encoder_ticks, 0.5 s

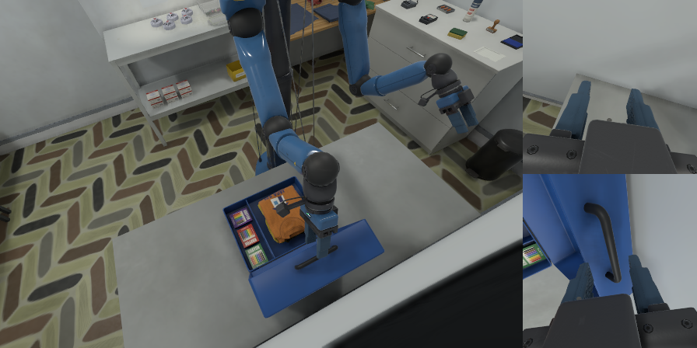R joints 10 48 78 -9 -98 -98, 741 -364 1195, 42 -22 -88, 90 -4 44, 45. L joints 10 18 118 3 -82 -3, 652 299 1197, 82 8 -57, 10 -100 0, 46. Torso joints 789. Base. Camera 862 -534 1823, -52 20 -83, 46 88 -8
2161,2593,2932,1951,933,936,45,2157,2258,3393,2087,1118,2016,46,789,0,0,2048

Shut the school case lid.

2155,2606,2900,1946,946,943,38,2158,2259,3392,2088,1118,2015,46,789,0,0,2048
